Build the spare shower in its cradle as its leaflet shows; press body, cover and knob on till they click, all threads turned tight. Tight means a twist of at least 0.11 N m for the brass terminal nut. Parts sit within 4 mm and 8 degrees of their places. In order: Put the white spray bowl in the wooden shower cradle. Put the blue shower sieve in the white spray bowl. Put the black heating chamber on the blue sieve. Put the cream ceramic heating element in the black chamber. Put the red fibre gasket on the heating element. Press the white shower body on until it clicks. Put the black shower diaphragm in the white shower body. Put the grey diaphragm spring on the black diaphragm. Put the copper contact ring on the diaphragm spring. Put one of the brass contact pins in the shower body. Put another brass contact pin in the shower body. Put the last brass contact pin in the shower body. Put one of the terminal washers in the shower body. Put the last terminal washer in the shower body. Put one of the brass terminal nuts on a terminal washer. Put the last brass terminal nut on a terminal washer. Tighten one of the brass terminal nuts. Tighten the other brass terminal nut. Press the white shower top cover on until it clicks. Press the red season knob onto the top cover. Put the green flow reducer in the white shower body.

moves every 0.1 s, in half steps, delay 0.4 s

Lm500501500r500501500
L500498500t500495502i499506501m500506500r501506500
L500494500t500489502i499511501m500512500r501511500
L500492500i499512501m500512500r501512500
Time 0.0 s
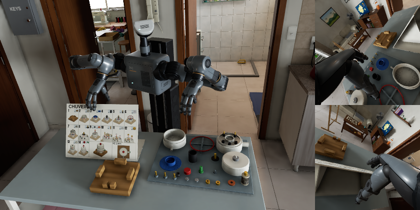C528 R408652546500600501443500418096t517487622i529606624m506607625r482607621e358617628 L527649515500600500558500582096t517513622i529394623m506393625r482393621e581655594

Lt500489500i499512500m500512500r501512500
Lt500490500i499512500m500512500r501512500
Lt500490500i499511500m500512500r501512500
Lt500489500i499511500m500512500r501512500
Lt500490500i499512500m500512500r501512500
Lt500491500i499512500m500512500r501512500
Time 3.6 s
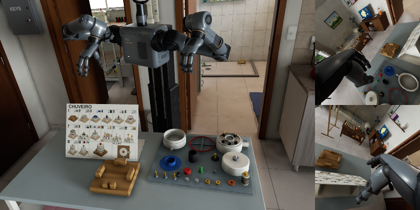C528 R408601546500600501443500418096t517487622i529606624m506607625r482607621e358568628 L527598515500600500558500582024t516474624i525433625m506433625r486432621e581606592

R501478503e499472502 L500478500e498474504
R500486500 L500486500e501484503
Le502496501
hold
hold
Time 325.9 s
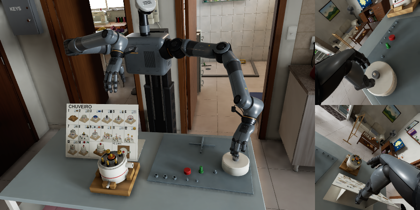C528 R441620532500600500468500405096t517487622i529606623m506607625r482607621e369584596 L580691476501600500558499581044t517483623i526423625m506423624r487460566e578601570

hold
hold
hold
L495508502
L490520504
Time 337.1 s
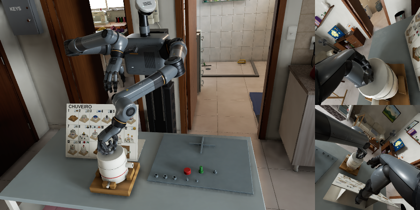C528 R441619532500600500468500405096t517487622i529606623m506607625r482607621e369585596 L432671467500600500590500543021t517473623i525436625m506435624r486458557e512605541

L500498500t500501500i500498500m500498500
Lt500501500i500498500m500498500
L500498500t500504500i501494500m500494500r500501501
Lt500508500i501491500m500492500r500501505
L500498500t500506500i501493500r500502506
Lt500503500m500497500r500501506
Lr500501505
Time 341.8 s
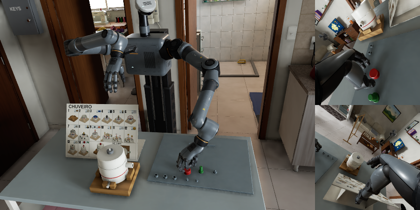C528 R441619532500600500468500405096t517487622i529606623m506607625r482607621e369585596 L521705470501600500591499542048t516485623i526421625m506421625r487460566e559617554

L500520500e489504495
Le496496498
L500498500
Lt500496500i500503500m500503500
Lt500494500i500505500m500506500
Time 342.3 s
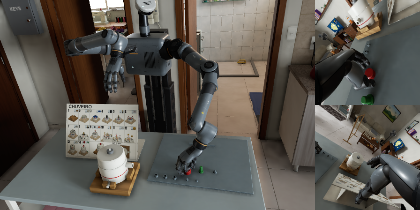C528 R441619532500600500468500405096t517487622i529606623m506607625r482607621e369585596 L519711471501600500591499542048t516485623i526421625m506421625r487460566e558620554

Lt500494500i500505500
Lt500496500i499505500m500506500
Lt500496500i499506500m500506500
Li499506500m500506500
Lt500496500i499506500m500506500
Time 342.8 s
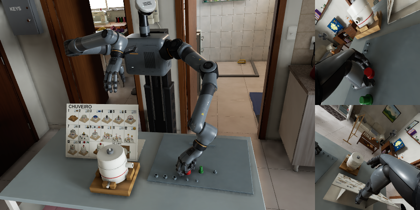C528 R441619532500600500468500405096t517487622i529606623m506607625r482607621e369585596 L519712471501600500591499542042t517482624i526424625m506424625r487460566e557620554

Lt500501500i499506500m500506500
Lt501492499i500505499m500504499
Lt503472492i499512496m500512495r500500498
Lt505456481i498519492m500518490r500500497
Lt506453477i498523491m500522489
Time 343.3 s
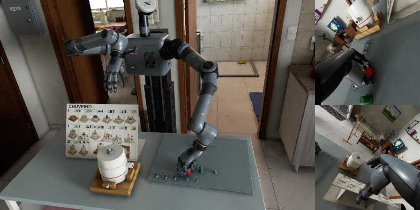C528 R441619532500600500468500405096t517487622i529606623m506607625r482607621e369585596 L519712471501600500591499542029t517478624i525432625m506432625r487460566e557620554

Lt507453476i498525490m500524488r500500497
Lr500500497
Lt508454477
Lr500500497
hold
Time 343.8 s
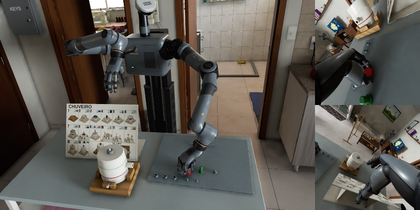C528 R441620532500600500468500405096t517487622i529606623m506607625r482607621e369585596 L520712471501600500591499542024t516475623i525434624m506434625r487460564e557620554

L500496500
L499480502r500499498
L496460500
L478440500
L460432498r500499499
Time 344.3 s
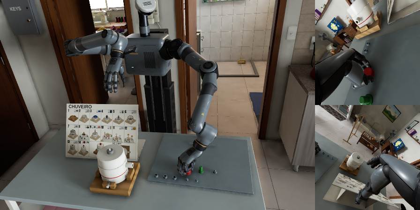C528 R441619532500600500468500405096t517487622i529606623m506607625r482607621e369585596 L519712471501600500591499542024t515474623i525434624m506434625r487460559e557620554

L436436497
L416446498e485466485
L408450497e475466481
L409450495
L409450495
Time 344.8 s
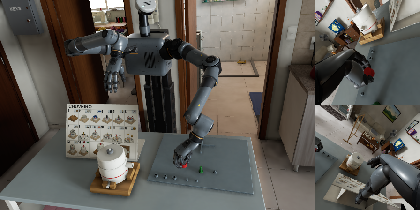C528 R441619532500600500468500405096t517487622i529606623m506607625r482607621e369585596 L513699471501600500591499542024t515474623i525434624m506434625r487458557e561613554

L408450497498500499500
L408450497
L410450498
L411450496e451478478
R500500500 L409450495
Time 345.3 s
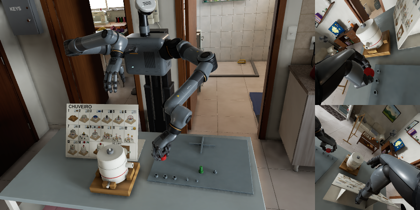C528 R441620532500600500468500405096t517487622i529606623m506607625r482607621e369585596 L486683469501600500591499542024t515474623i525434624m506434625r487458557e552604548

L409450495
L408452497
L411450496
L411450496498500499500e429480488
L411452496
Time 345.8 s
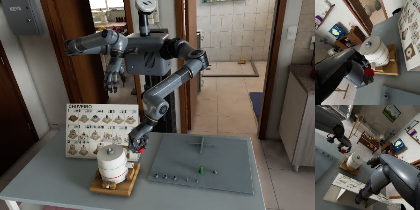C528 R441620532500600500468500405096t517487622i529606623m506607625r482607621e369584596 L464671469501600500591499542024t515474623i525434624m506434625r487458557e542600544

L417462496t509454476m500525487r500499499
L438492498
L463524500
L484530498
L496524498
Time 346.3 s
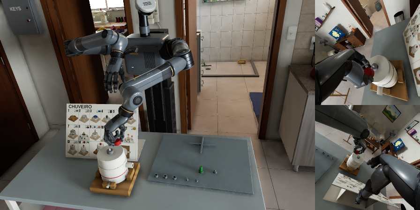C528 R441620532500600501468500405096t517487622i529606623m506607625r482607621e369585596 L439658468501600499591499542024t515474623i525434624m506434625r487458557e523597541

L500516500
L500510500
hold
hold
hold
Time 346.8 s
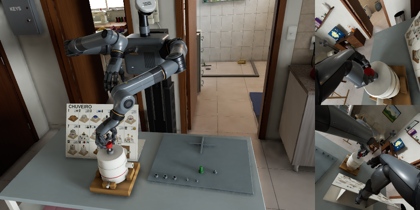C528 R441620532500600500468500405096t517487622i529606623m506607625r482607621e369585596 L432663467501600499591499542024t517474623i525434625m506434625r486457556e514600541

hold
L501502503
L501506503
L499510502499500497500
L500510500
L500510500
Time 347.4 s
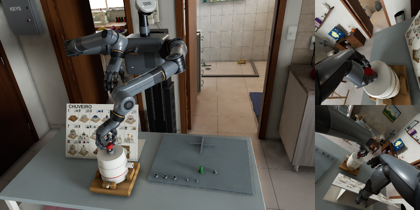C528 R441620532500600500468500405096t517487622i529606623m506607625r482607621e369585596 L432664467501600499591499542024t517474623i525434625m506434625r486457556e513601541

L500512500
L501514503
L499512502
hold
L499498502
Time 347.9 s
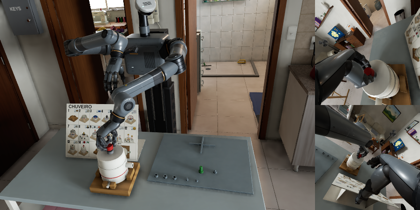C528 R441620532500600500468500405096t517487622i529606623m506607625r482607621e369585596 L432666467502600498591499542024t517474623i525434625m506434625r486457556e513602541

hold
hold
hold
hold
hold
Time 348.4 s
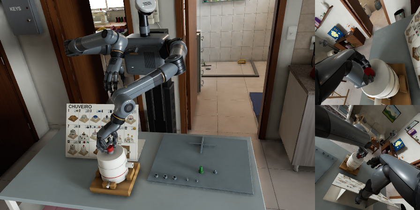C528 R441620532500600500468500405096t517487622i529606623m506607625r482607621e369585596 L432668467502600498591499542024t517474623i525434625m506434625r486457556e513603541

L499504502
L499508502
L499512502
L499514502
L499518502
L500520500
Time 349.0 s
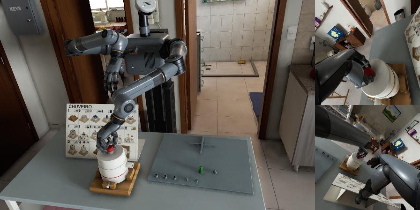C528 R441620532500600500468500405096t517487622i529606623m506607625r482607621e369585596 L432668467502600498591499542024t517474623i525434625m506434625r486457556e513603541

L500522500
L500524500
hold
hold
L501522503503500499500
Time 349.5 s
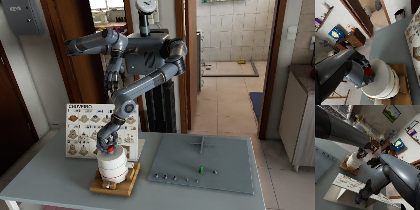C528 R441619532500600500468500405096t517487622i529606623m506607625r482607621e369585596 L432668467502600497591500542024t517474623i525434624m506434624r486457556e513603541

hold
hold
L499516502
L499510502
L499504502
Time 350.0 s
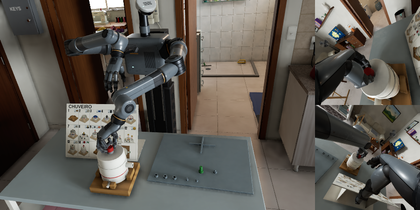C528 R441619532500600500468500405096t517487622i529606623m506607625r482607621e369585596 L432669467501600497591500542024t517474623i525434624m506434624r486457556e513604541

L499500502
hold
L499500502
hold
hold
hold
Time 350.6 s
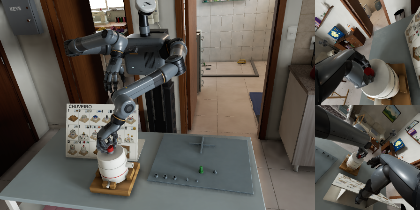C528 R441620532500600500468500405096t517487622i529606623m506607625r482607621e369585596 L432668467502600498591499542024t517474623i525434624m506434624r486457556e513603541

L500500500
L498500499
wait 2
Lt505464486i498519494m500519492
Lt501487497i499507499m500507498
Lt500501500i500499500m500499500
hold
Lt500500499i500498500m500498500
L501500498t500501500i500498500m500498500
Lt500504500i501494500m500494500r500501502
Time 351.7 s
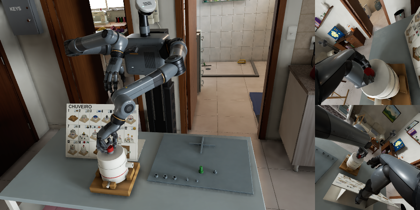C528 R441619532500600500468500405096t517487622i529606623m506607625r482607621e369585596 L432668467502600498591499542026t517476624i525434625m506434625r486457556e513603541

Lt500505500i501493500m500493500r500501505
Lt500503500i500496500m500496500r500501506
Lt501500500r500501505
Lt500499500r500501505
Lr500501504
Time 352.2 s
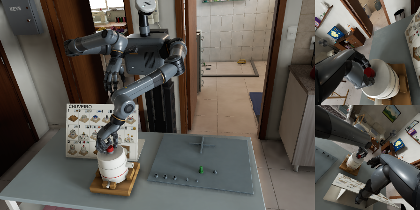C528 R441620532500600500468500405096t517487622i529606623m506607625r482607621e369585596 L432668467502600498591499542035t517480623i526429625m506429625r487458557e512604541

Lt500499500r500501503
hold
Lr500500501
hold
hold
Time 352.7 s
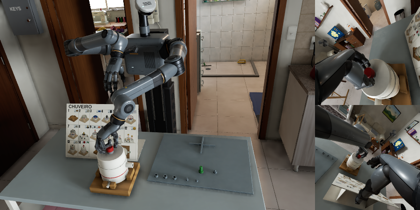C528 R441620532500600500468500405096t517487622i529606623m506607625r482607621e369585596 L432668467502600498591499542039t517481623i526426625m506426625r487460566e512604541

hold
L502500501
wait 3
L499488502
L499472502
L500460500
L500456500
L500460500
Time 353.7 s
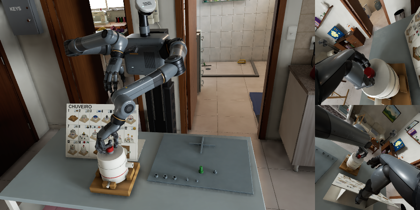C528 R441620532500600500468500405096t517487622i529606623m506607625r482607621e369585596 L432668467502600498591499542038t517481623i526426625m506426625r487460567e512604541

L500470500
L499484502
hold
hold
hold
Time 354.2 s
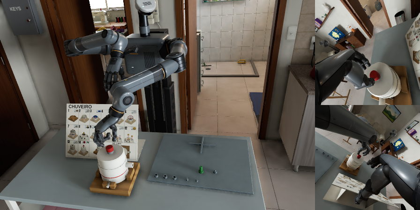C528 R441620532500600500468500405096t517487622i529606623m506607625r482607621e369585596 L432658467502600498591499542038t517481623i526426625m506426625r487460567e514599541

Lt500501500i500498500
Lt500507502i501491502m500509495
Lt500519501i502480501m500522480
Lt500527499i503474499m500527462
Lt500524497i502479497m500519458
Lm500507474
hold
Lm500500497
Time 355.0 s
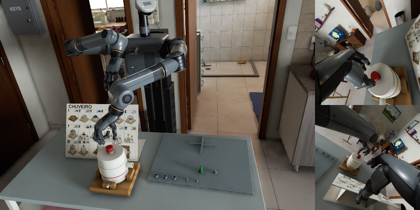C528 R441620532500600500468500405096t517487622i529606623m506607625r482607621e369585596 L432657467502600498591499542046t517489625i527416627m506438617r487460567e514599541

Lm500500498
L511502500501498503500t500496501i499510501
L528508501505492504500t500490502i498516502e529494499
L551516502508484508500t500490502i499515501e553496498
L569520500511480511500t500488500i499512500e573498506
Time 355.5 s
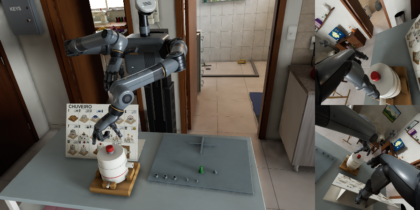C528 R441620532500600500468500405096t517487622i529606623m506607625r482607621e369585596 L432657467502600498591499542071t517513622i529395624m506456576r487460567e514599541

L586526501514476514500t500489500i499510500e581502508
L592528501515472515500t500491500i499511500
L594530502515472515500t500489500i499511500
L594530502515472515500t500490500i499512500
L594530502515472515500t500491500i500506500
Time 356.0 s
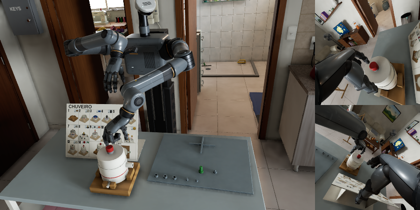C528 R441620532500600500468500405096t517487622i529606623m506607625r482607621e369585596 L444661467495600505585501553047t517499624i527415625m506456575r487460567e525598541

L594530504516472513500t500492500i500505500e561502525
L594530504516472513500t500492500e558504528
L594530502515472515500t500498499i499506498e554506531
L596530503515472515500t501483496i498519494m500500497r500500498e549510527
L596530503517472516500t500496500i500499500m500500499r500501500e544510529
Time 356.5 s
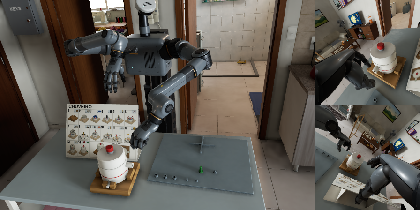C528 R441620532500600500468500405096t517487622i529606623m506607625r482607621e369585596 L469669468478596515567503574025t517484624i526430625m506456575r487460567e547600546

L594532504515472515500t501491499i500504499m500500499r500500499e542514528
L594530502515472515500t499505502i501489503m500500502r500500501e537512526
L596532503515472515500m500500501e532512526
L595532505515472515500e529512525
L595532505515472515500t500502500i500498500
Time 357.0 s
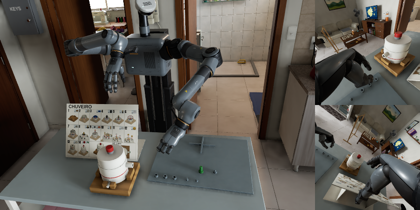C528 R441620532500600500468500405096t517487622i529606623m506607625r482607621e369585596 L494677469461589521544499590008t517472623i525439623m506456574r487460566e561602554

L595530505515472515500
L594532504515472515500
L594532504515472515500
L587532504515472515500e512532518
L576534503514474512500e510542517
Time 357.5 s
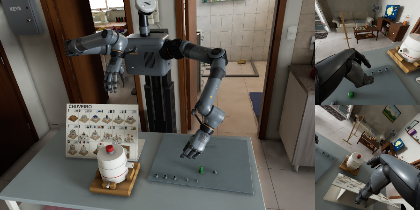C528 R441620532500600500468500405096t517487622i529606623m506607625r482607621e369585596 L520685469443580520520490597015t517476624i525432625m506456575r487460567e570605561

L559540503511480509500e502550510
L536548502
L517546501501496503500
L504534500
L500522500
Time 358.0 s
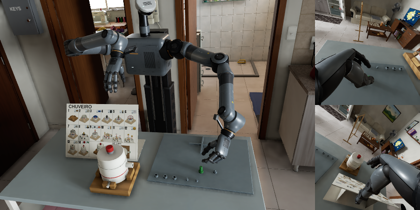C528 R441620532500600500468500405096t517487622i529606623m506607625r482607621e369585596 L543694470429569514497477597015t517476624i525432625m506456575r487460567e574614566

L497512501
hold
L500500500
hold
hold
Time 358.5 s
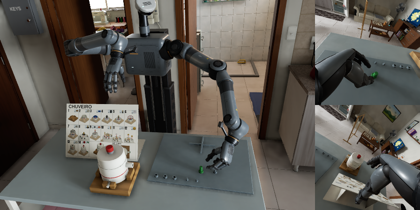C528 R441620532500600500468500405096t517487622i529606623m506607625r482607621e369585596 L546703470427567513495475597015t517476624i525432625m506456575r487460567e571623565

hold
L487510499
L475520498
L472524499
L476522501
L480522502
L481520503
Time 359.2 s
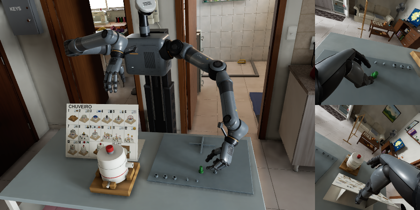C528 R441620532500600500468500405096t517487622i529606623m506607625r482607621e369585596 L545705470427567513494476597015t517476624i525432625m506456575r487460567e570624565

L490512502
hold
hold
Lt500496500i500502500
Lt500494500i500504500
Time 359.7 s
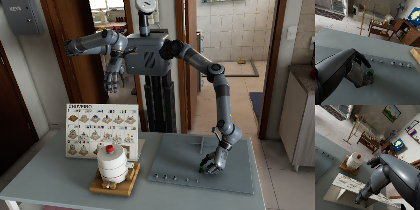C528 R441620532500600500468500405096t517487622i529606623m506607625r482607621e369585596 L539711470427567513495476597015t517476624i525432625m506456575r487460567e568627564

Lt500494500i500504500
Lt500495500i500504500
Lt500495500i500504500
Lt500496500i500504500
Lt500495500i500505500
